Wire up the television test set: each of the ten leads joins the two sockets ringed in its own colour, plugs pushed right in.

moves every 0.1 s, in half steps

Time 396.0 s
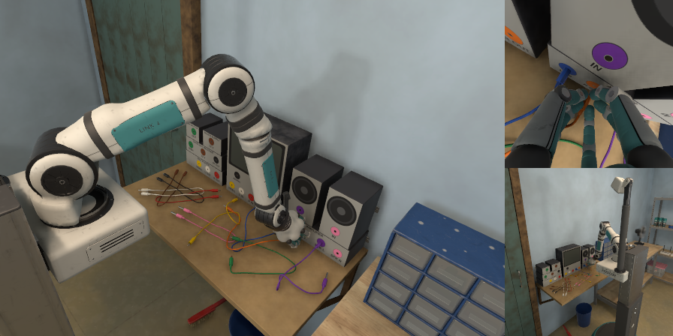C533 R553697457547575547551521416017t500484647i515496647m510513647r491514647l484494647e491554415

hold
R500498500501500499500r497478490
R504496501503500497500
R504496501
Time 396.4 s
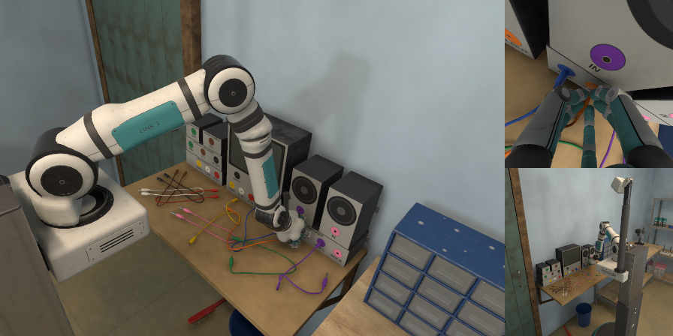C533 R554697457548574548551521416017t500484647i515496647m510513647r491514647l484494647e491555415

R503498503l511520489
R504498504
R504498504r497477490
R500498503l512520489
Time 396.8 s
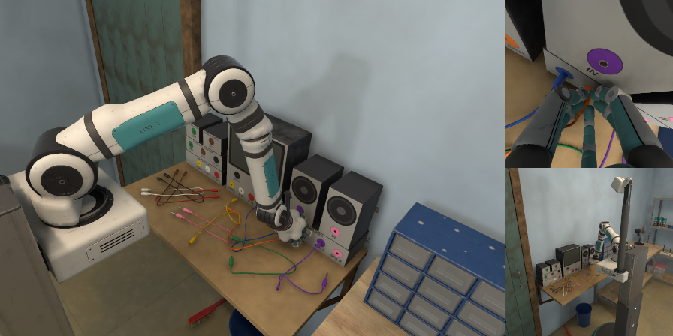C533 R555697458548574548551521416017t500484647i515496647m510513647r491514647l484494647e491555415

R501498504
R503498503r497477489
Rr497477489l512521489
hold
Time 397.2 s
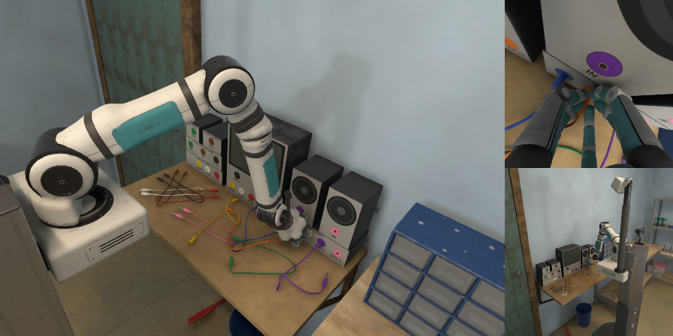C533 R555697459548574548551521417016t500484647i514496647m510513647r491514647l484494647e491555416

Ri501499500l512521488
Rr497476489
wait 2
R497496497510500490500l513522488
R496496496517500481500i502499501
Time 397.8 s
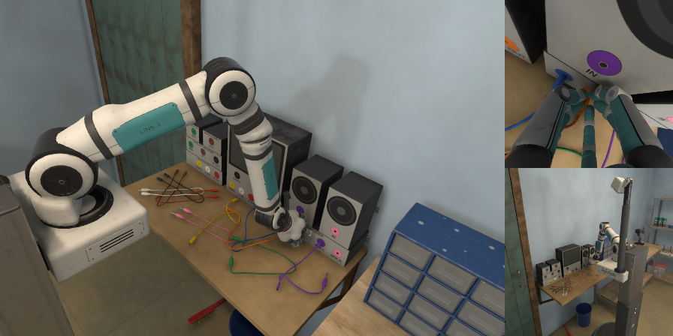C533 R555696458551569551552523418016t500484647i515495646m510513647r491514647l484494647e491556415

R496496496519502479500r497476488
R496494496520500481500i500500501r497475488l514522487
R497496497517500483500i499500500
R500496500512500486500
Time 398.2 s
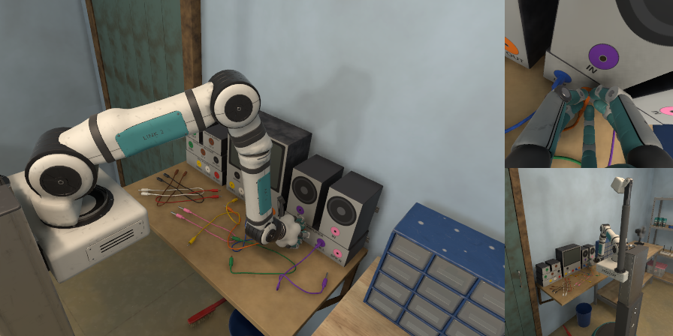C533 R555696458559555559555526420017t500484647i515495647m510513647r490514647l483494648e494562414

R503496503r497475487l515522486
R504496504503500497500r497474487
R506496506
R507496507r498474486l516522485
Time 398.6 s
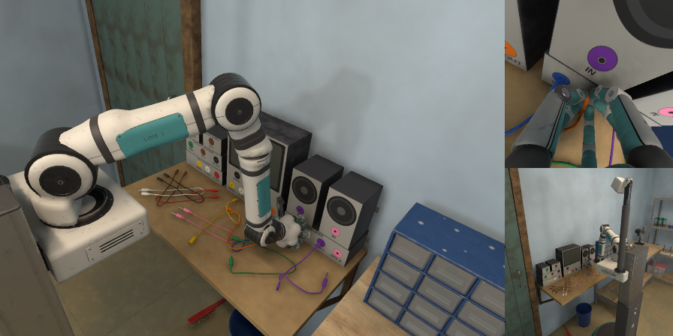C533 R555696459560553560555526421017t500484647i515495647m510513647r490514647l483494648e495563414

R504496504
Rr498473486l517522485
Rl517522484
Rl518522484
Rr498472486
Rr498472485l518522483
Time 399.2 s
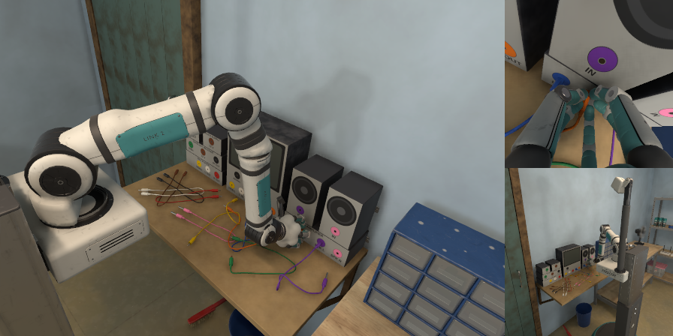C533 R555695459560553560555526421017t500484647i515495647m510513647r490514647l483495648e495563414

Rl519522483
Rr499472485
Rt500502500i498501500m498498500r499483493l511513492
R501496501504498496500t500505500i495502500m497495500r500494498l505504497
R499498499507498493500t500498500i502500500m501501500r499497499l502502498
R497500497509496492500t500493500i506498500m504505500r497500499l499501498
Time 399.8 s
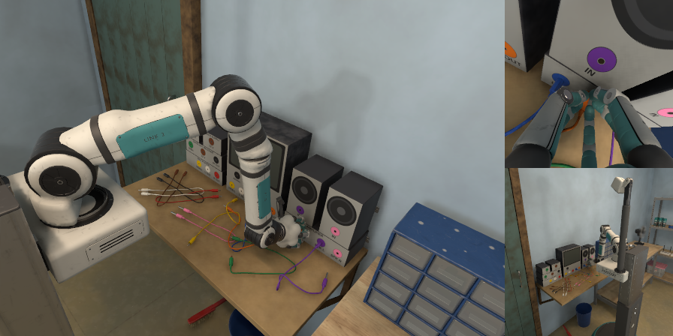C533 R556695459561550561557527422013t500487647i513496647m508511647r491515647l483493647e495565413

R496500499509496492500t500489500i510497499m506509499r494503498l494501498
R497498497509498492500t500489500i512496500m507510500r491507498l489500498
R497496497507498493500t500491500m506508500r491508498l488499499
R497494497t500495500r492508499l489499500
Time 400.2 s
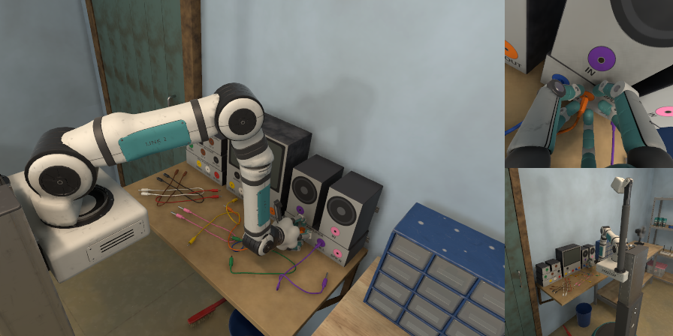C533 R555695459562543566560528425036t500474647i524492646m515521647r483520645l475493645e497568412

Ri503499500r497504501l493498501
R496496499r501501502l500498502
R496496499r503499502
R497498497l503500501
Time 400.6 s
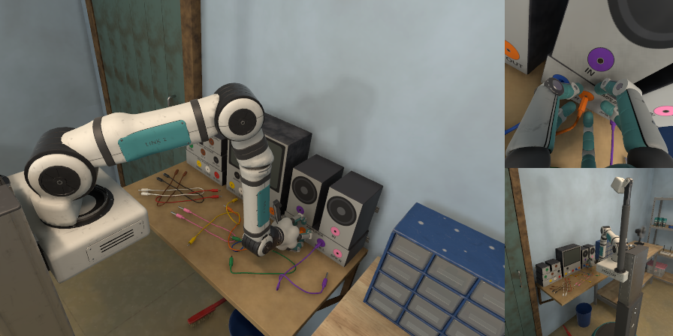C533 R555694459562542566560528425042t500472647i527491647m517523647r481524646l471491647e497568412

R496502496
R496510496
R497516497l501500500
R497516500
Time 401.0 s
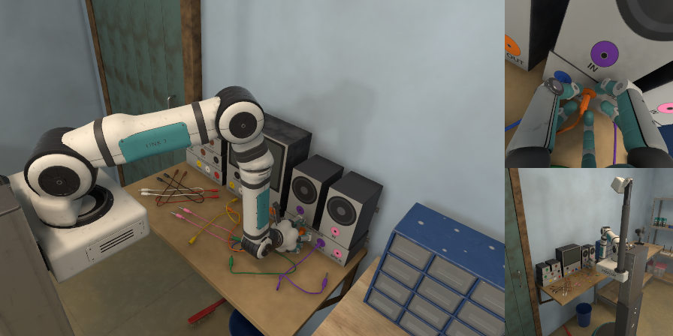C533 R555697458562542566560528425041t500472647i527491647m517523647r483523647l473491647e498570411

R499512501t500502500i498501500m499499500r501499500l502500500
R497508500t500504498i496501498m497496498r503496498l504501498
R499504499t500510496i487504494m492489494r508489494l513504494
Rt500502500i498501500m499498500r501498500l502501500
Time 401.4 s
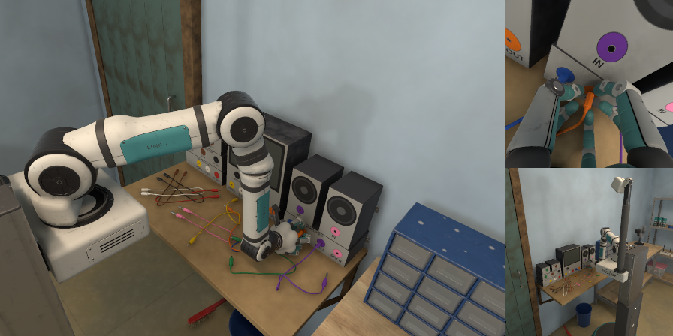C533 R555699458562542566560528425031t500476645i522493645m514519645r486519645l478492645e498572412

R500498500t500501502i500500502m499500502r501499502l501501502
Rt500500501i500500501m500500501r500500501l500500501
Rt500511495i486505493m491488493r509488493l515505493
Rt500502500i499500501m500499501r501499501l501500501
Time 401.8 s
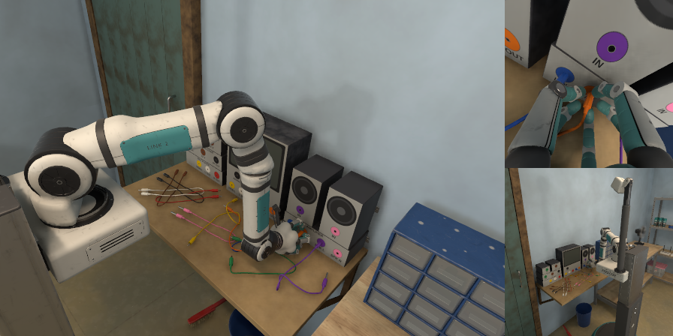C533 R555699458562542566560528425023t500480645i518494644m511515644r489515644l482494644e498572412

Rt500501502i500500503m500500503l500500503
Rt500499503i503499504m502502504r495506503l493498503
Rt500503501i498501501m498498501
Rt500505500i495501500m497496500
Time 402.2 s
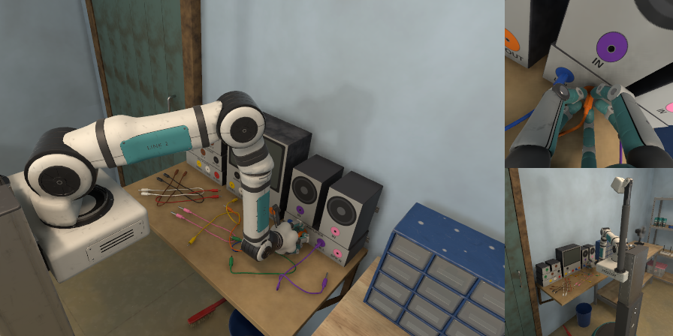C533 R555699458562542566560528425023t500482647i517494646m511514647r487518646l480493646e498572412

Rt500505500i495501500m497496500
Rt500505500i495501500m497496500
Rt500505500i495502500m497496500
Rt500505500i495502500m497495500
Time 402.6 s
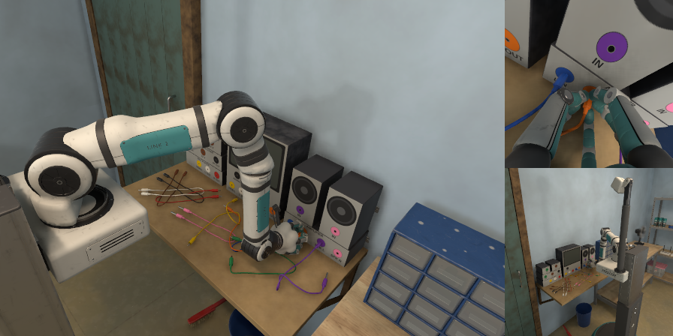C533 R555699458562542566560528425016t500488647i512496647m508510647r486519646l479493646e498572412

Rt500505500i495502500m499499500
Rt500500499i493502501
Ri491502501
R500500500t500506497i488503497m496493496r502497499l503501499
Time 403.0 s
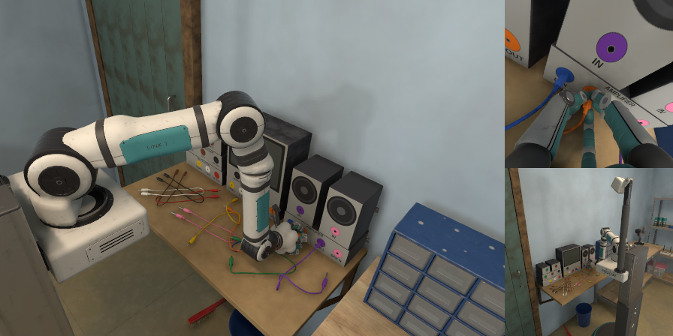C533 R555699458562542566560528425016t500488647i510497651m507511648r486519646l479493646e498572412

Rt500510496i488503491m493490494r504494497l507503497
Rm494490494r504494497
hold
Rt500508496i488503492m495490494r503496498l504502498
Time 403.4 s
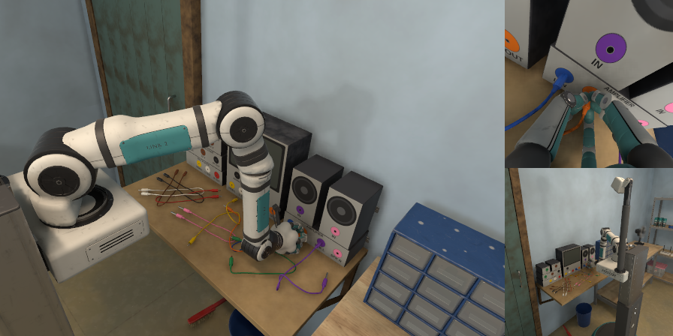C533 R555699458562542566560528425010t500492647i509499648m505509647r489516645l483494644e498572412

Ri487503491m494489493r504495497l505502497
Rt500509495i486503490m493488492r504494496l506502496
Rt500510495i484504490m493487492r505493496l507503496
Rt500511494i483504489m492486491r505492495l508503496
Rt500512493i482504488m491485489r506491494l509504495
hold
Rt500513492i480505486m490483488r507489493l511504494
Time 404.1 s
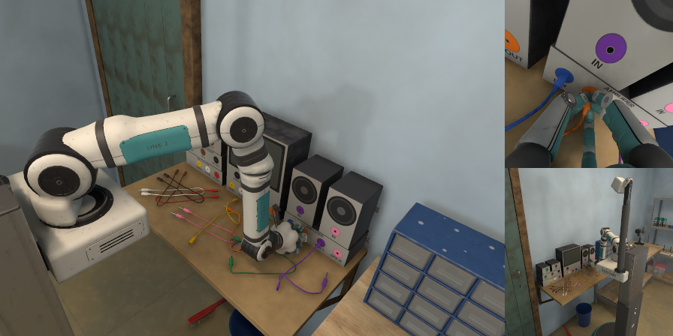C533 R555699458562542566560528425009t500492646i509499648m504509647r489516644l484494644e498572412

Rt500514492i479505486m490482487r508488493l512505493
Rt500514491i478505485m489481486r508487492l513505492
Rt500515490i477505483m488480485r509487491
R501502501t500516490i476506483m488479484r509486490l514506491
R506502506t500517489i475506481m487479483r510485489l515506490
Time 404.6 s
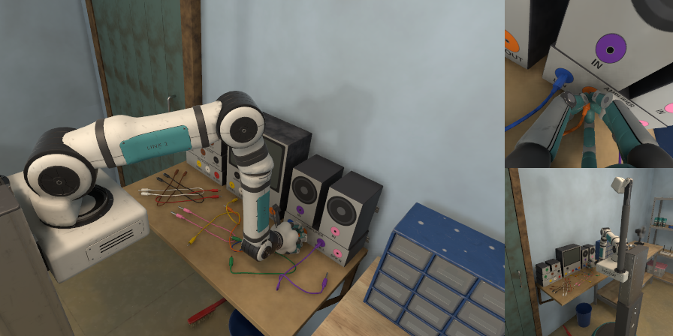C533 R555699459562542566560528425008t500493646i508499647m504509647r490516644l485494643e498572412

R508502509i474506481m487478482r510484489l516507490
R511502512t500518488i474506480m486477481r511483488l517507489
R514502514i473507478m486476480r512483487l517507488
R517502517t500519487i472507477m486475479r513482486l518508487
